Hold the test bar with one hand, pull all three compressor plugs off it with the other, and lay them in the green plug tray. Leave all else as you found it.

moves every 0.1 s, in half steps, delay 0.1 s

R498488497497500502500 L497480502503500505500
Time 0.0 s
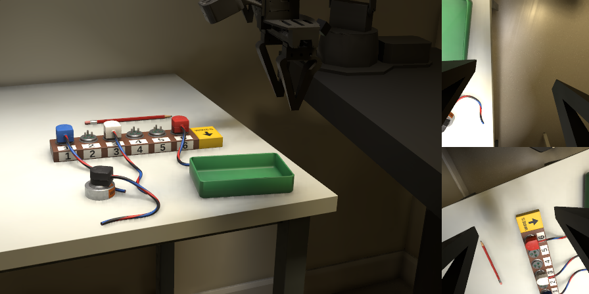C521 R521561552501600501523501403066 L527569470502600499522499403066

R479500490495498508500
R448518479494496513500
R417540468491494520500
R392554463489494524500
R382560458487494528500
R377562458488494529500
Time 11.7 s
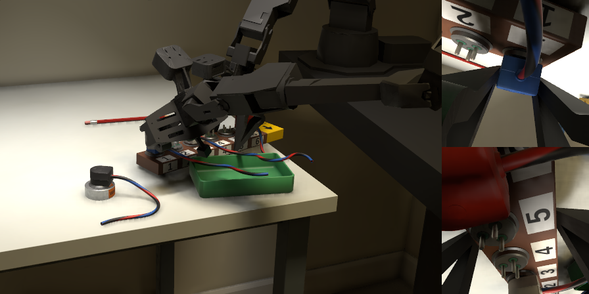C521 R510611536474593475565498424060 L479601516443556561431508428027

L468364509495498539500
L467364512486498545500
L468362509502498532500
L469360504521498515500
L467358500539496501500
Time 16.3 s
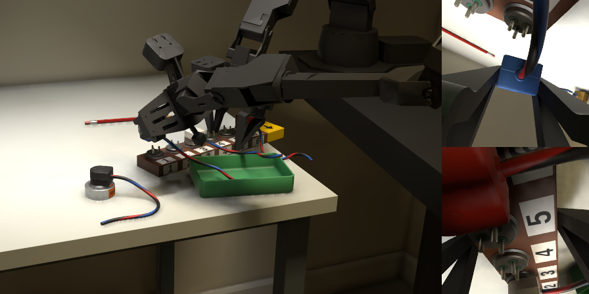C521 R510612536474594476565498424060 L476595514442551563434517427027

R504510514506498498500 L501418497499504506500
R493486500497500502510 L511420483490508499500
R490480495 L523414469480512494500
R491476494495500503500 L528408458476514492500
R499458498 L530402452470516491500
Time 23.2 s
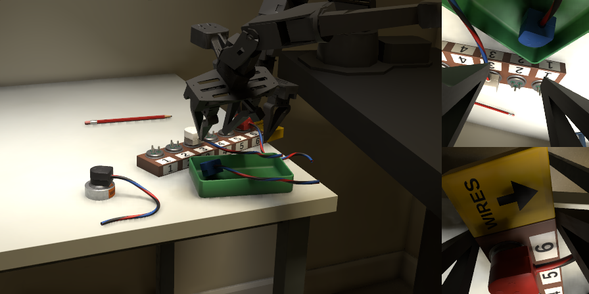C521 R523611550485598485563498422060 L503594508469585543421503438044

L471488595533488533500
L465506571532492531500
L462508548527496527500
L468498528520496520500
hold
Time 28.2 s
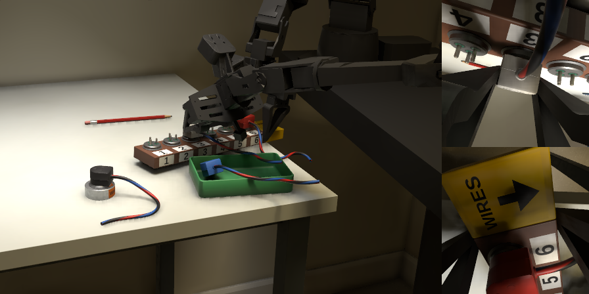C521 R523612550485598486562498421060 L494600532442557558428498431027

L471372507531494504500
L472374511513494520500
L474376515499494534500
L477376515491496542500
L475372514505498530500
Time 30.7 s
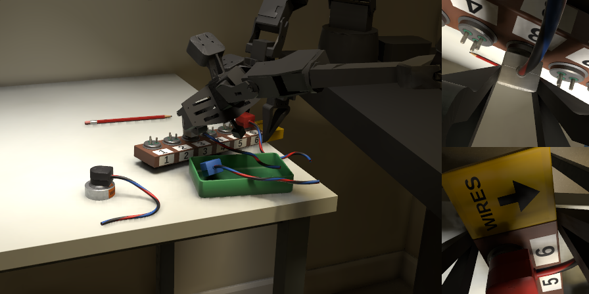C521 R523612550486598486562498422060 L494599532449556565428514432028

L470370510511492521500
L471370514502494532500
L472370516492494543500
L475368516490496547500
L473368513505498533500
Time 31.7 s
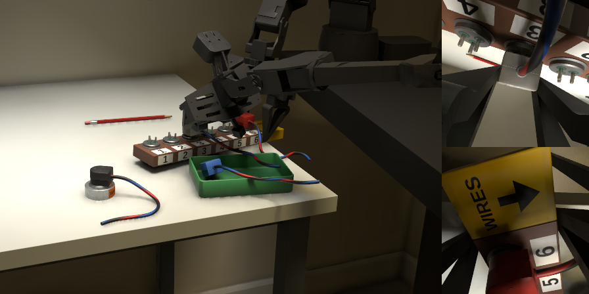C521 R523612550486598486561498421060 L493598532446556563428508431027

hold
hold
L471372507511494521500
L472370511500494533500
L474370515491496544500
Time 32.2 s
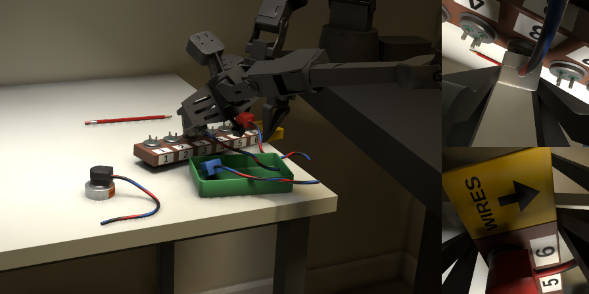C521 R523612550486598486562498421060 L493598532448555565429515431027

L474368515489496545500
L472366511504498531500
L468366506525498512500
L468366502540498495500
L467366500547494488500
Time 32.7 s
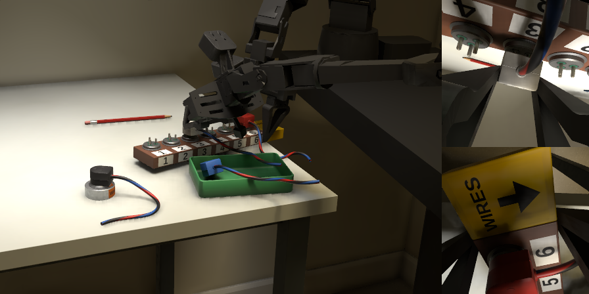C521 R523612550486598486561498421060 L494598533442556559428498431027

L468366499542492492500
hold
L471370502
hold
L472372504516494513500
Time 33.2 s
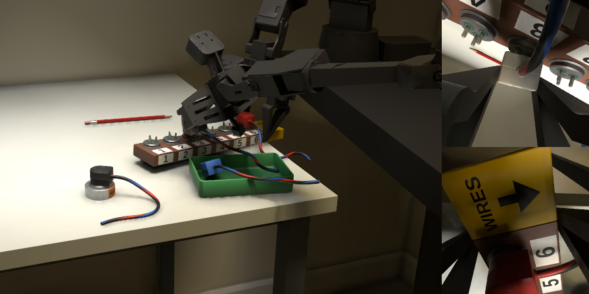C521 R523612550486598486561498421060 L493598532448555566430516431027

L472370509508496523500
L473370510497498535500
L475368514489498545500
L477368515487498546500
L473366510504498531500
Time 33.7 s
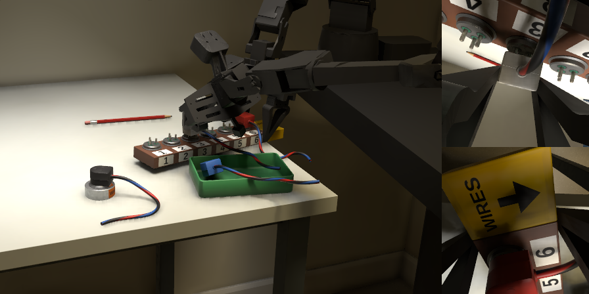C521 R524612550486598486561498421060 L493598533444556561429506430027

L472366504522500512500
L469366501540498495500
L468368499546494487500
L471368500539494491500
L476374504
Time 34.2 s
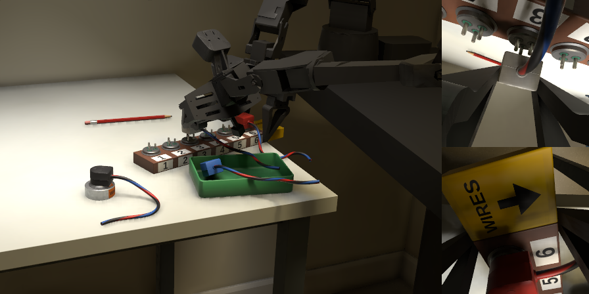C521 R524612551486598486561498421060 L493597533444555562428506431027

L483386511519498507500
hold
hold
hold
R507504507503498498500 L497410507508500509500
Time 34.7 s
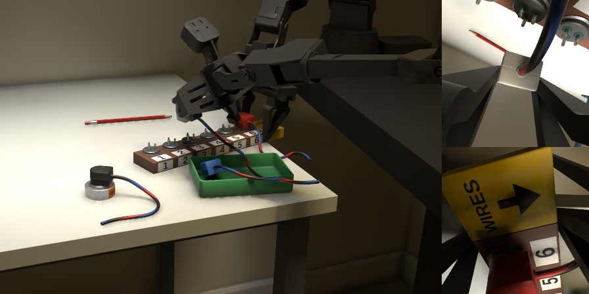C521 R524612551486598486561498421060 L490591532446552566431518430027

R498490494497500502510 L502396499504500507500
R496486491 L503374493
R496482491 L505360490503500505500
R500462493 L510370482498504504500
R501436494 L517388472490506499500
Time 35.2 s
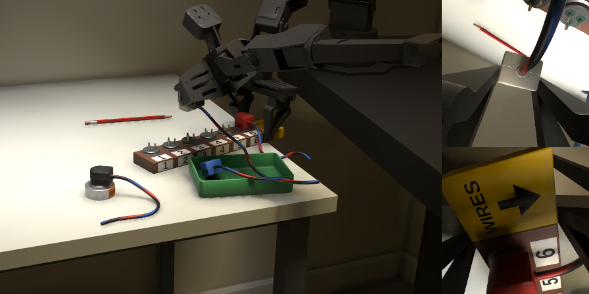C521 R524612551486598487561498421066 L491586531446553566431518429027

R495406489493500504500 L524414460479512497500
R485396481 L532432450471516492500
R463416462496500498500 L539444446466518491500
R438444442503500491500 L546450442465518490500
R417464428508502487500 L557466434465518490500
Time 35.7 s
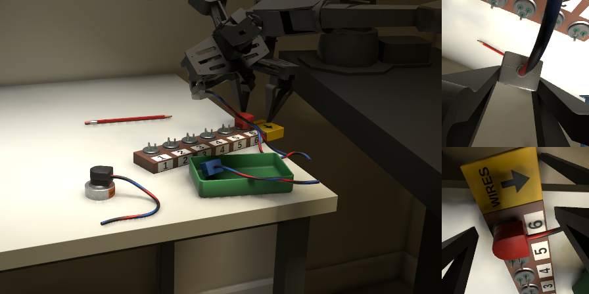C521 R523601550487598487561498421066 L498580523456568559427511433027

R409482423513504484500 L566482426466518489500
R405482416512502482500 L565494427470516491500
R405482416511502483500 L555496433476512492500
R409480419509502485500 L534482454486508497500
R418484425508502487500 L515466476
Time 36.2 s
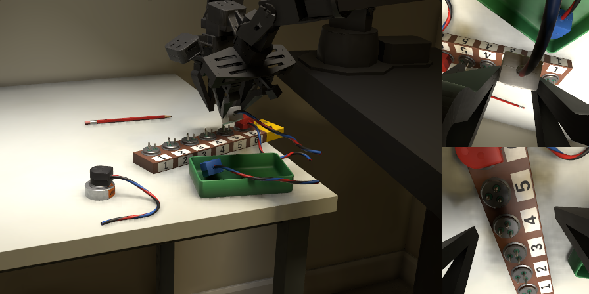C521 R506598536498600496561498421066 L511587509472586543420503440027

R435496440508500490500
R452510455505500492500 L496448501504500507500
R470510472
hold
R488490489 L493446504
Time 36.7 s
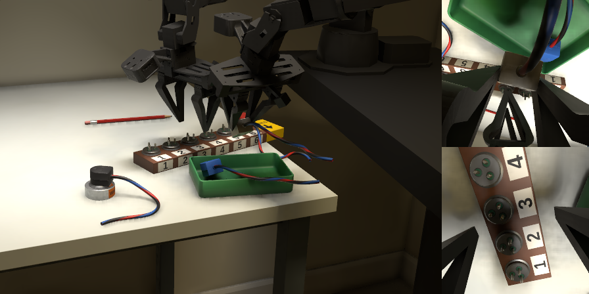C521 R495600526506600502560498420066 L513589505475588540419503442027

hold
L493454504
R491494497498502504500 L495494508504498507500
R490502499 L498538511503498505500
R489514502501502504500 L500572514502496503500
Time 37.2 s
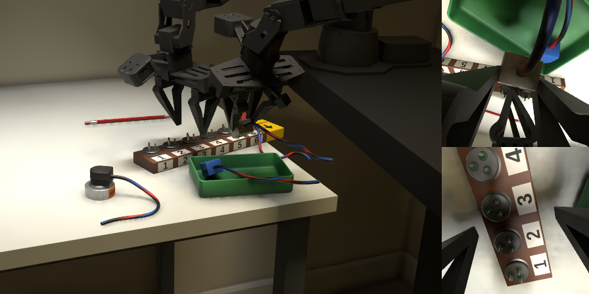C521 R494601525507600502560498420066 L513590505475588539419503442027

R493524507502502503500 L505596516
R495530510503502501500 L504580514
R497530507 L501554509
R498532504 L497526507
R500532500
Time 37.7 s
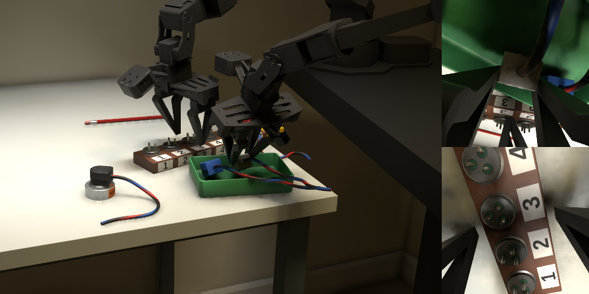C521 R494607526506600504559500419066 L514606507474588539420502440027

R499524498 L498502501
hold
hold
hold
R498492497498500501460 L500502500500502500510
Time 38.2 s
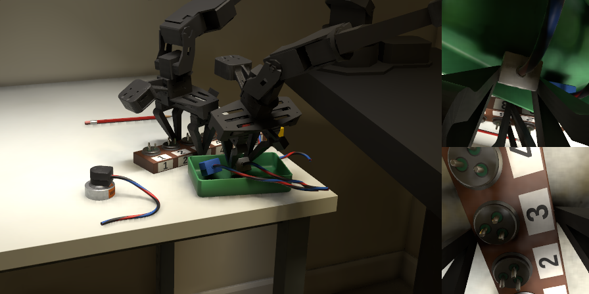C521 R494612527506600504559500419066 L514606507473588540420502440027

R498492497498500501460
R498492497498500501460
R498492497498500501490 L498492501501500502500
R498492497498500501490 L497482499
R498492497498500501490 L496442498505498504500
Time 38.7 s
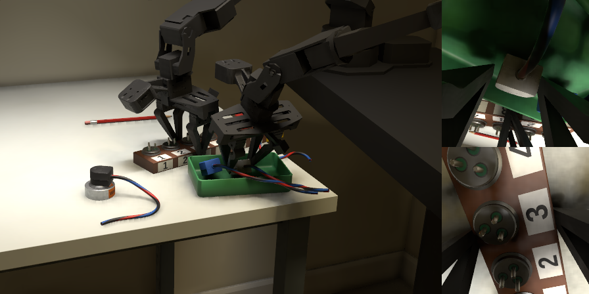C521 R494612527506600504559500419060 L514608507474588539419502441037

R497488495497502502500 L496396498507498507500
R490464492493510504500 L503358508511500510500
R482440488488520508500 L509340528513506513507
R479434490488530508500 L521376565516514513500
R478434493487538506500 L533420605519522514500
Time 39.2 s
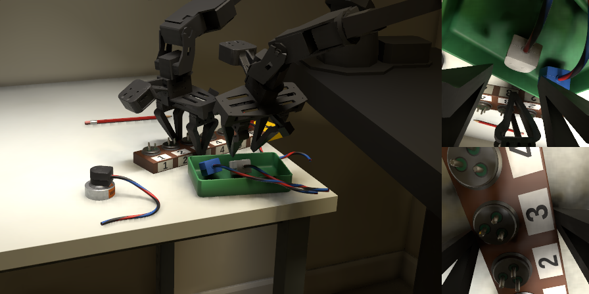C521 R494612527506600504559500419060 L515600506473588540419502441040

R478434493486536507500 L540440639523528516500
R481434493486534507500 L543452654525530517500
R483436492487532506500 L536478646528528517500
R485440491489530505500 L520494630532522520500
R491462494493520504500 L502518599533512517500
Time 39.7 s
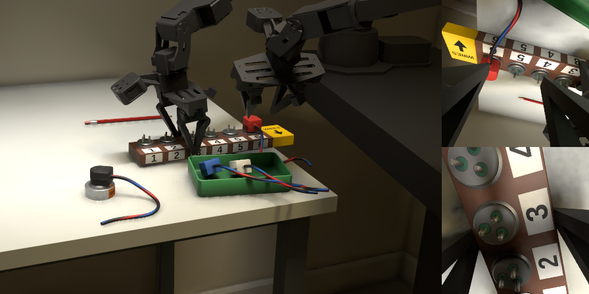C521 R493611529507600501537499407060 L524590529475580555410502457044

R496484498497510502500 L490532566530502514500
R498486497497504502500 L485522536523498509500
hold
hold
hold
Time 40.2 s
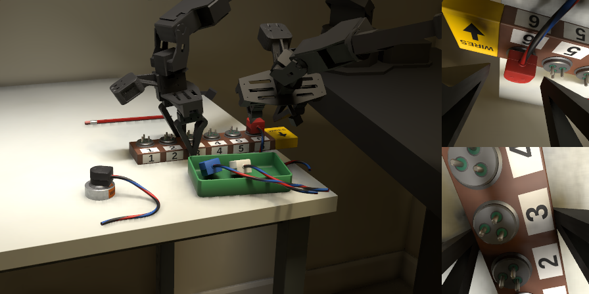C521 R493612530508600501529499404060 L525598542473568568407501463044

L479486516509498503500
L469490530513496506500
L467494538513498506500
L475494538
L486490530
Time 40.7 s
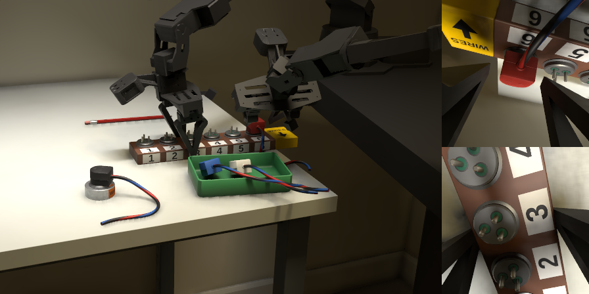C521 R493612530508600501529499404060 L523600544473566570408502462044

L493484522
hold
hold
R502508503502500499500 L495472510504500502460
R509528513507500496500 L495474508504500502460
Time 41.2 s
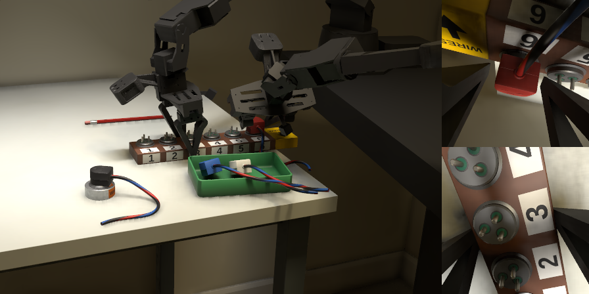C521 R493612530508600501529499404060 L522603548472565571408502462044

R510534515 L493474507504500502473
L493466507507498503500
L484426513518494498500
L477384520527490497500
L473368525524492508500
L471362529517498527500
